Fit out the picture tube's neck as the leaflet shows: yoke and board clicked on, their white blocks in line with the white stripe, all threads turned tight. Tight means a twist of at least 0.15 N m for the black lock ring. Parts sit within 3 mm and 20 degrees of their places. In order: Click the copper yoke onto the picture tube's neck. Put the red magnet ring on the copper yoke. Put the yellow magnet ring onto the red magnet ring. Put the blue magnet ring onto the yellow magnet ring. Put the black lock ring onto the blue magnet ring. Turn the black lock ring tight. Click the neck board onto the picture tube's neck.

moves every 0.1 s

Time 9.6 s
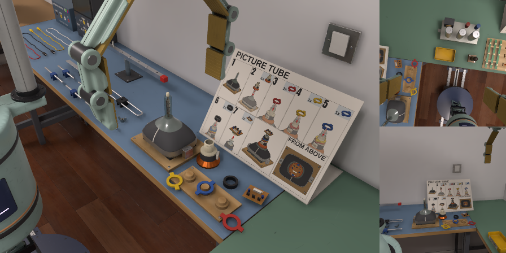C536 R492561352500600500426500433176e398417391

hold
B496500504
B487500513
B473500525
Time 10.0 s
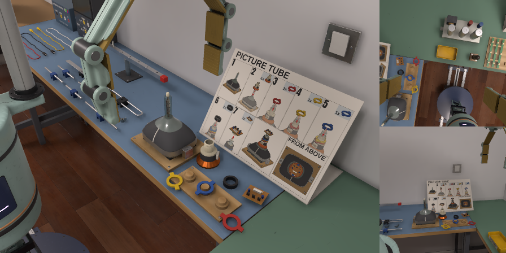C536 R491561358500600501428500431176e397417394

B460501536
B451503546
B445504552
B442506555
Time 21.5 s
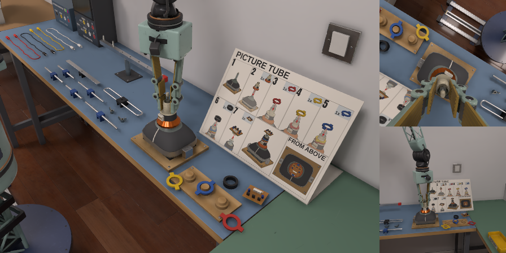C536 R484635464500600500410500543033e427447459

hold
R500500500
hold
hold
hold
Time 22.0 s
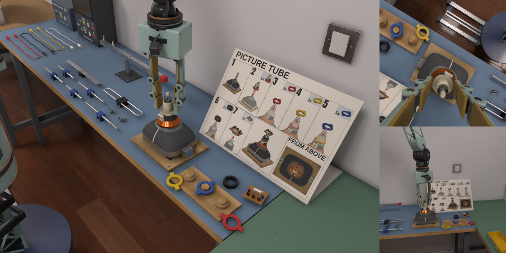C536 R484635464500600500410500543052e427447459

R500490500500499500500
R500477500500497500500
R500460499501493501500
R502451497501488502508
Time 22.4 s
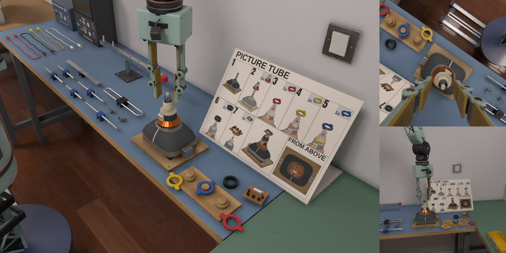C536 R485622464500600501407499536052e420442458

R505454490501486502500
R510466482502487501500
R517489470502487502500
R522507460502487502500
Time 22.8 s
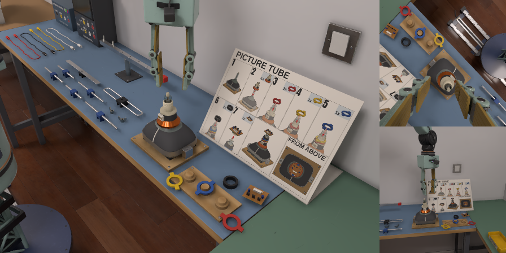C536 R490611454498600503401497516060e413437452

R526522455502487501500
R525527454501486501500
R525531454501486500500
R525533454501486499500
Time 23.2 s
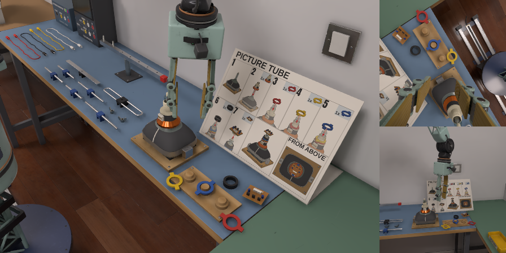C536 R501623435494600507400495494060e427447439

R524532454501486499500
R525531455500486499500
R525532455500486499500
R525532454501486498500
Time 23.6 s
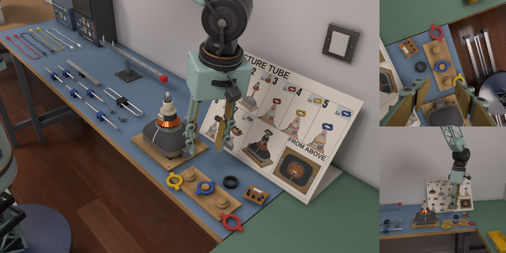C536 R512636415492599509404495473060e441462426

R525533455501486498500
R525532455501486498500
R524531457501486498500
R521530459501487498500
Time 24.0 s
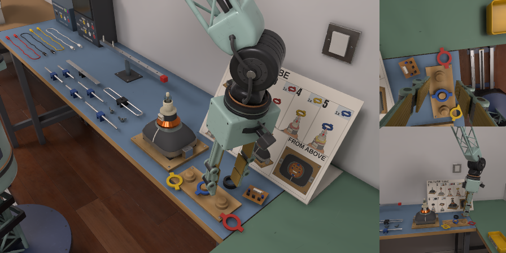C536 R523649396490599511412496453060e452478412

R518531466500489498500
R515531473500491498500
R509526484500494498500
R504519492499497498500
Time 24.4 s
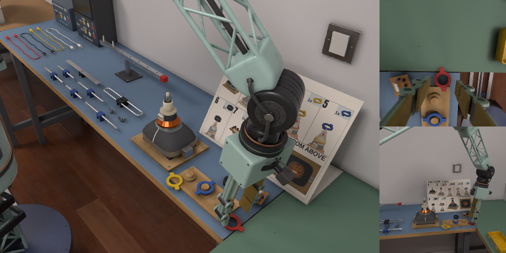C536 R528661386489599512418498443060e459492403

R502510498
R501504499
hold
hold
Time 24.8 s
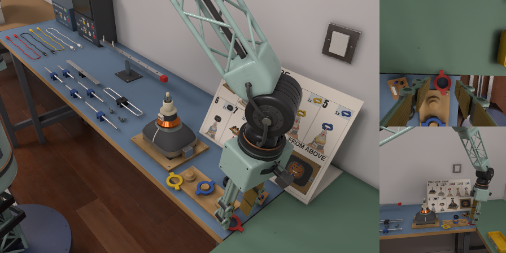C536 R528663386490599511418498442060e460493403

hold
hold
R500502500500495499500
R501503500501491499500
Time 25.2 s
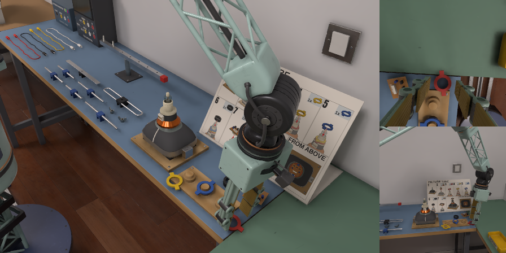C536 R529663386491599511421499438060e460493403

R501504500501488499500
R501505499501486499500
R501507500501488499500
R501509500501491500500
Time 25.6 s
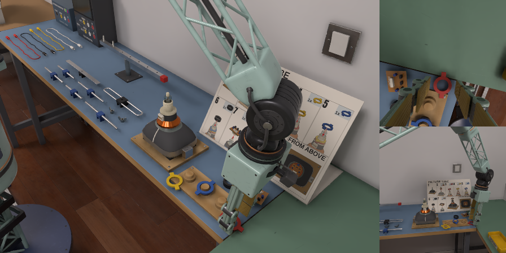C536 R529666386490599511434501425060e461495403

R500510501501495500500
R499510501
R499506501
hold
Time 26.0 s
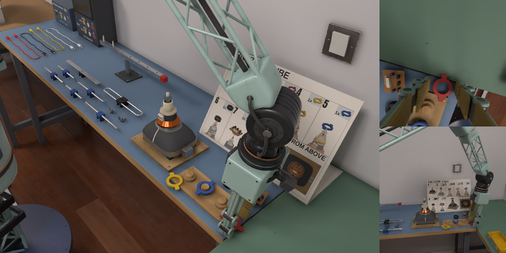C536 R529669386490599511436502423060e462498402

R499500500
R499500500500500500481
R500500500
hold
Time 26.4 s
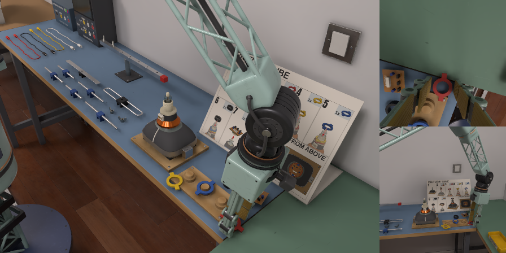C536 R529669386490599511436502423048e462498403

hold
hold
hold
R500500500500500500494
hold
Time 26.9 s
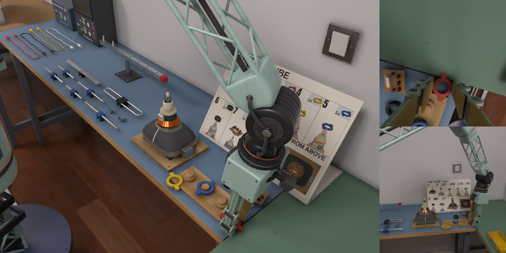C536 R529669386490599511436502423044e462498403

hold
R500492500500499500500
R499484502500497499500
R494477511500492498500
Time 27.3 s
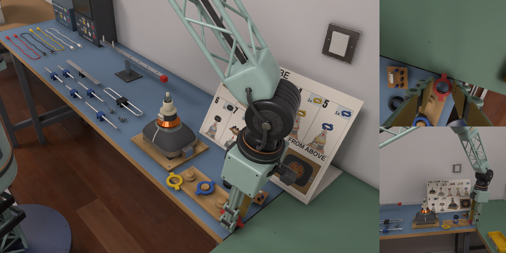C536 R528664387491599511439503421044e461495403

R488475522500487498500
R481471534500482498500
R477468542500478498500
R475467546500477498500
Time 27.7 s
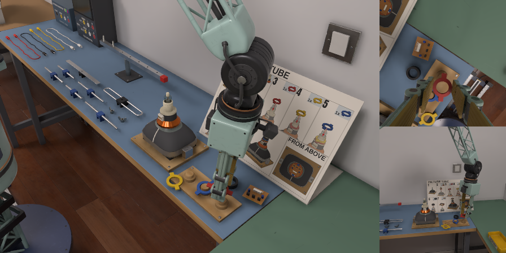C536 R520651402494600507465504407044e453479414

R475468546501477499500
R475469546501477499500
R476469546501477499500
R475468547501477499500
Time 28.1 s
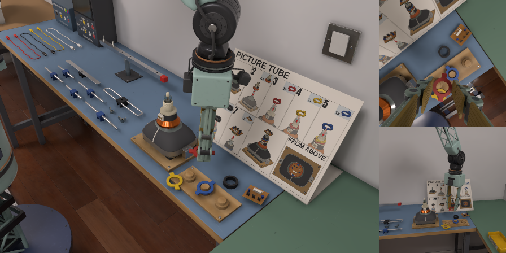C536 R509638423497600504500504400044e442462429

R475468547501477500500
R475468546500477500500
R475469546500477500500
R475470547500477500500
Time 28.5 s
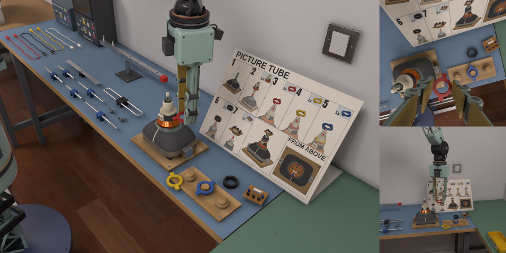C536 R497624443499600501534502406044e428447443

R475472548500477500500
R475480547500478500500
R477489543500480500500
R484499531501485501500
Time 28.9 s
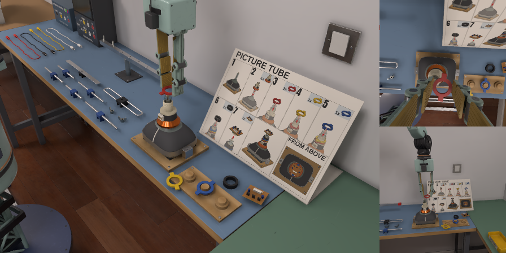C536 R487616462501600498562498422044e415438456

R491505518501491501500
R497506507502496501500
hold
hold
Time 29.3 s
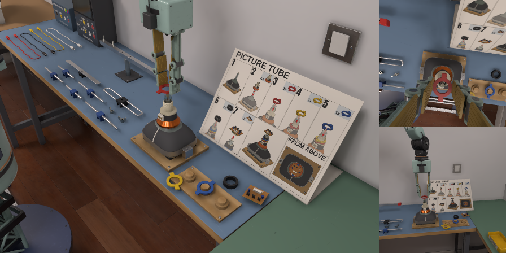C536 R485618465500600500567500425044e415438458

hold
R500500501
hold
R500500501
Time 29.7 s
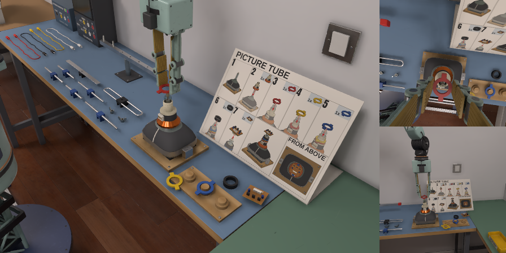C536 R485618465500600500566500425044e415438458

R501500501
hold
hold
hold
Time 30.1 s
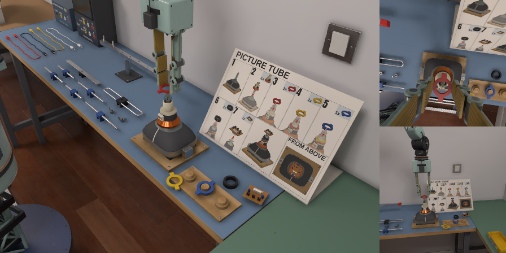C536 R485618466500600500566500425044e415438458

R500507500
R500514500
R500520500
R499521500
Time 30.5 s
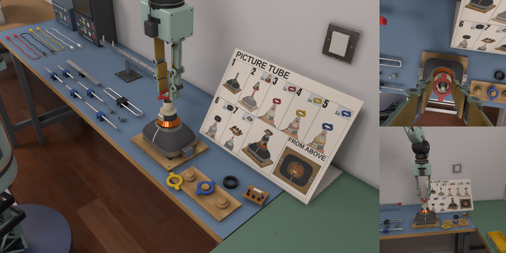C536 R485624466500600500566500425044e419441459

R500519500
R500516500
R500514500
R500515500
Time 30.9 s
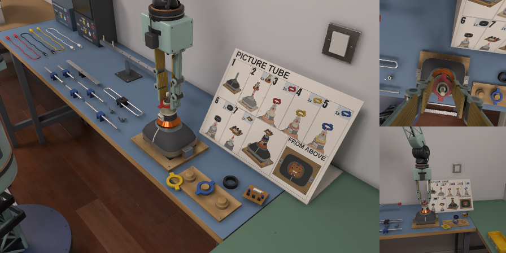C536 R485631466500600500566500425044e424445459

R500513500
R500510500
R500505500
hold
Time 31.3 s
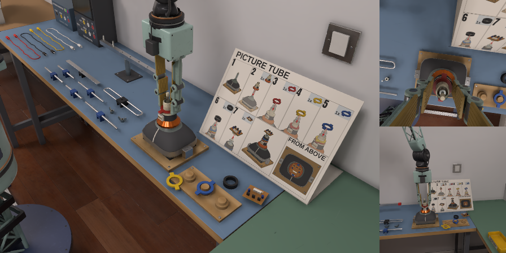C536 R485635466500600500566500425044e428448460

hold
R500500500
hold
hold
R500500499
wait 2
R500500500500500500515
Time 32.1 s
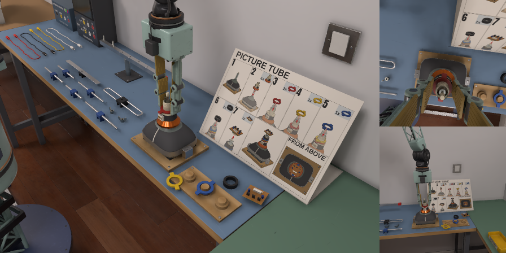C536 R485635465500600500566500425044e427448459

hold
hold
hold
hold
hold
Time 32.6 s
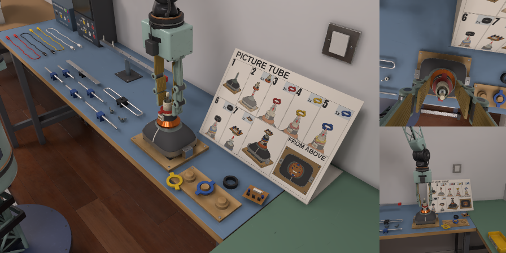C536 R485635465500600500567500425060e427448459

R500490500500499500500
R500478499500496500500
R500461499500490500500
R500452497500484500500
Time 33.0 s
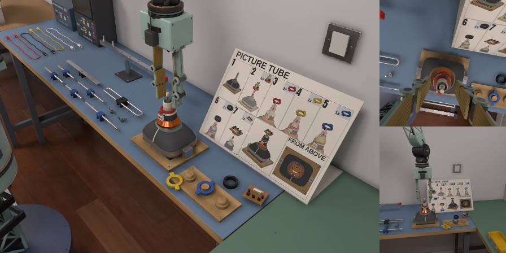C536 R485626465501600500572500431060e420442458

R500453490500481501500
R503465481500481501460
R506489469500482501500
R506510460499483501500
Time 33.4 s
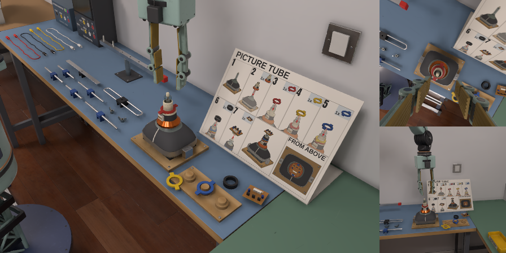C536 R486611457501600501589500454060e411436453

R507528456499482500500
R506538457499481500500
R506542458498480499500
R506544459498481499500
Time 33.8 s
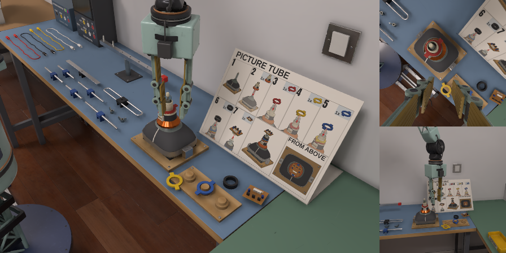C536 R489626439499600501598501481037e423444442

R505543460498481499500
R505543461498481499500
R505542463499482498500
R505540466499483498500
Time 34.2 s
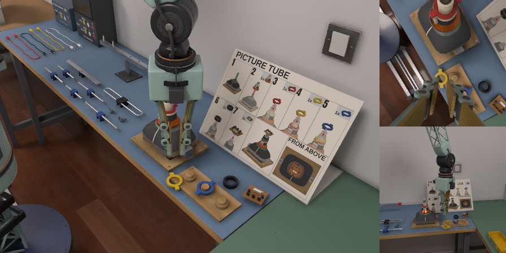C536 R492644422499600502600501510020e436456430

R504539471498485499500
R503536478498488499500
R502529486498492499500
R500519493498496499500
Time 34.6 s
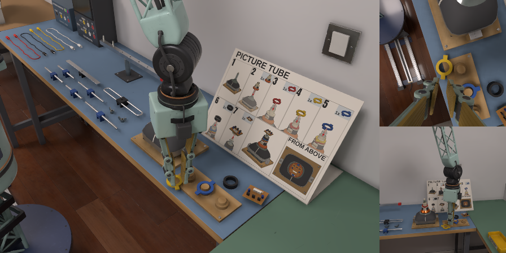C536 R493659412499600501596500528020e446467422

R500510498
R500503499499500499500
R500500500
hold
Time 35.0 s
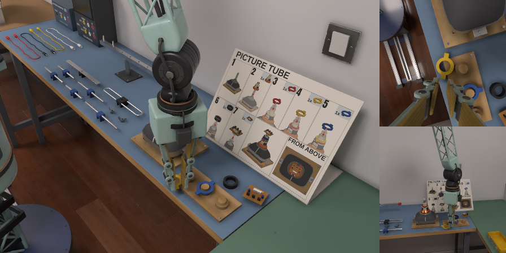C536 R493662412500600500596500529020e447469422

R500501501
R500507501
R500513502
R500515501
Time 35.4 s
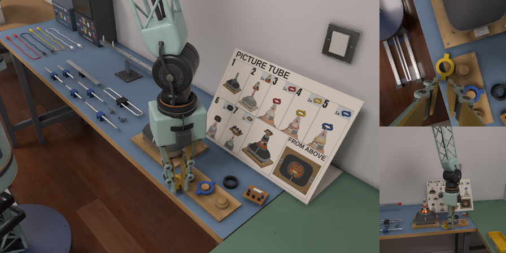C536 R493665412500600500596500529020e449471422

R500512500
R500506500
R500502500
hold
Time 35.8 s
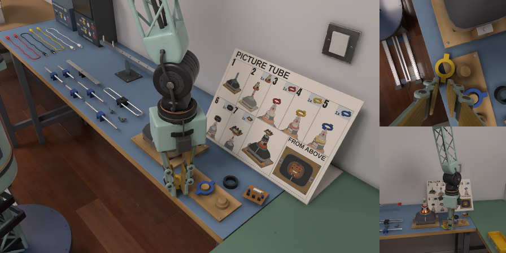C536 R493668412500600500596500529020e451473422

R500500500500500500489
hold
hold
hold
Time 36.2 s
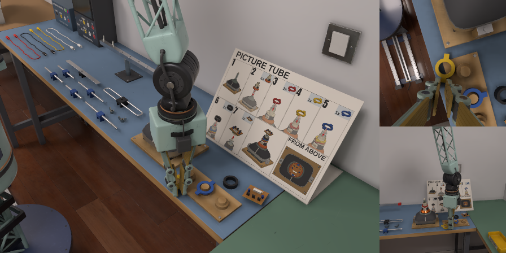C536 R493668412500600500596500529011e451473422

R500500500500500500496
hold
hold
hold
R500492500
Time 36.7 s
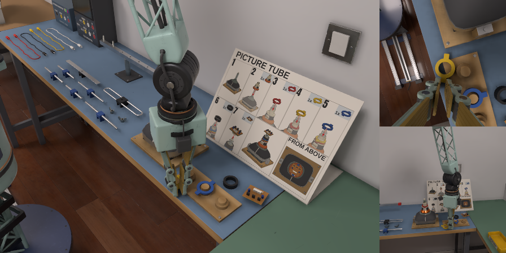C536 R493668412500600500596500529011e451473422

R500483501500502500500
R497472507500509500500
R495464514500516500500
R492456521500520501500
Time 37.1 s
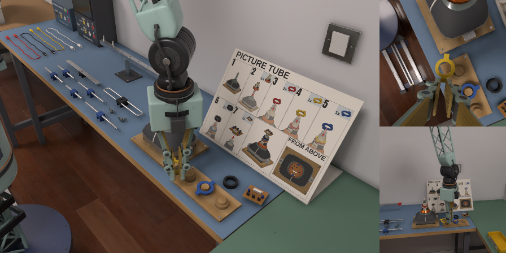C536 R492654416501600500599499512011e444464425

R491451525500522501500
R490449527501524501500
R490449528501524501500
R490450529502524502500
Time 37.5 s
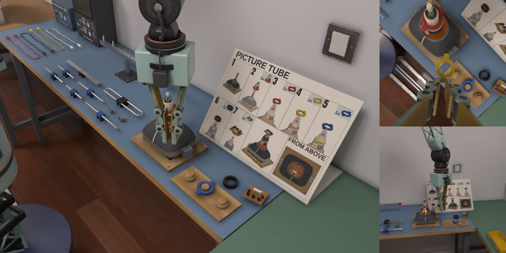C536 R487632428502600499597498476011e427448436

R489452531502525502500
R486460538501526501500
R484471545501527501500
R483486547501525502500
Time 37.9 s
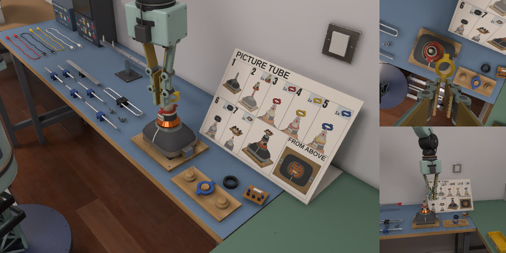C536 R481616446502600498580497440011e412436446

R484497544502521502500
R489505532503514501500
R493506519502508501500
R497505508502504501500
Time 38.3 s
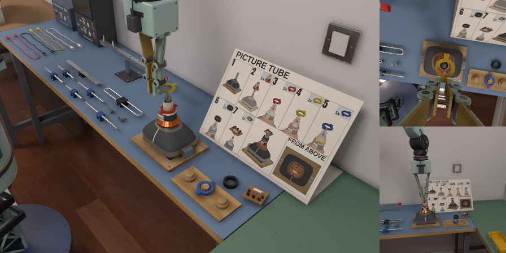C536 R476617458501600499567499426011e410435454

hold
hold
hold
R500506500500501500500
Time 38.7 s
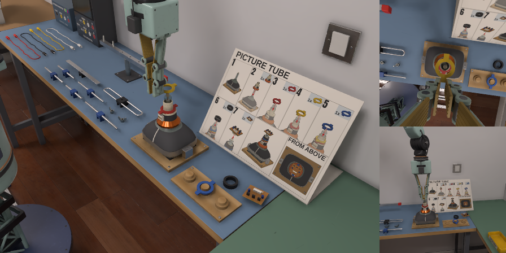C536 R476618458500600500567500425011e410435454

R500512500500502500500
R501519500
R500521500
R500520500
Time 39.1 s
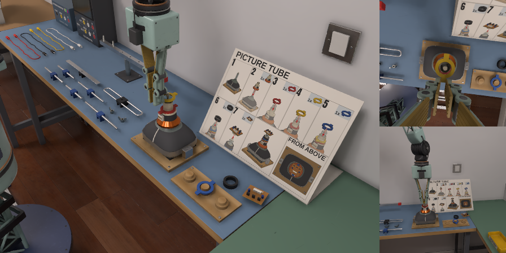C536 R476626458499600500565500424011e416439454

R500516500
R500514500
R500513500
R500512500
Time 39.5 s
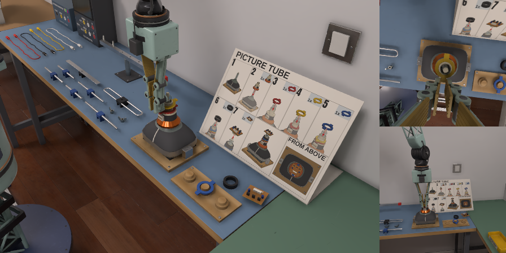C536 R476632458500600500565500424011e421442455

R500509500
R500505500
hold
hold
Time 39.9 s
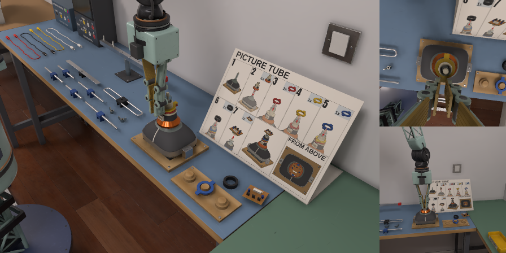C536 R477634458500600500565500424011e423444455

hold
R500500500500500500515
hold
hold
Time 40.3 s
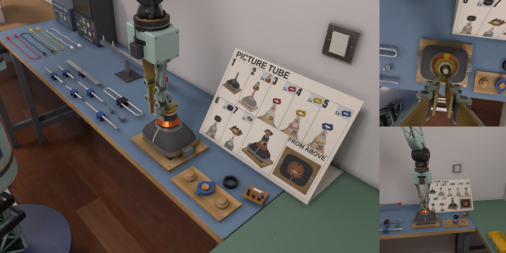C536 R477634458500600500565500424018e423444455

hold
hold
hold
R500492500500499500500
R501485498500496500540
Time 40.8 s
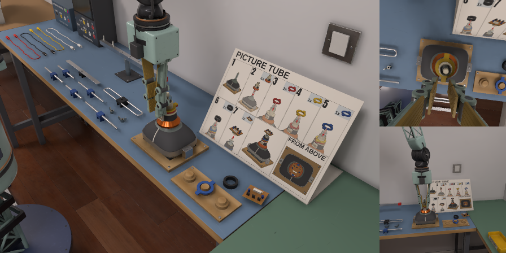C536 R477633458500600500566500425026e422443455

R507484490500488500540
R515491481500479500540
R522501472500472500540
R526510466500468500529
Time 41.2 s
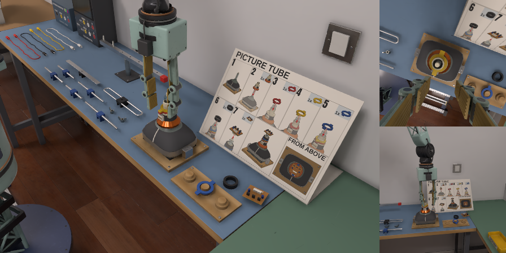C536 R482629450500600500585500447067e422443450

R529518463500466500500
R529522463499466499500
R528524464499466499500
R528525465499467498500
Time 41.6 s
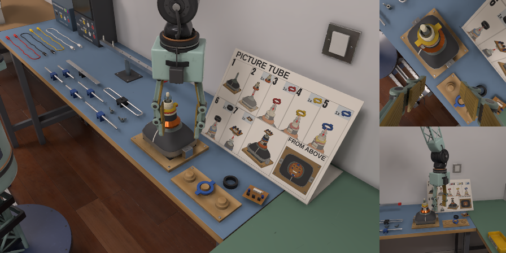C536 R495638434499600501600502497082e434453439

R528526464499466498500
R527527464498465498500
R526529467498467498500
R522529472499472498500
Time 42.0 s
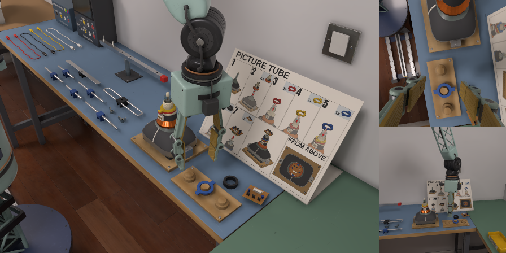C536 R507650419498600501589501547082e445466429

R516526479499478497500
R509521489498486497500
R503514497498493498500
hold
